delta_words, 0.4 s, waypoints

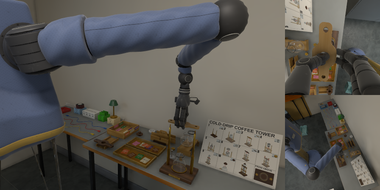R 232 416 978, -1 100 -5, -53 -4 -85, 12, tips 0 -18 176, 15 17 178, -15 17 178. Base. Camera 735, 1 25 97, 100 -2 0

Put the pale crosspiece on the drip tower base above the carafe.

R left 7 down 19 near 13 tipnear 1 close 12t500520492i500484494m500485494 B500500500
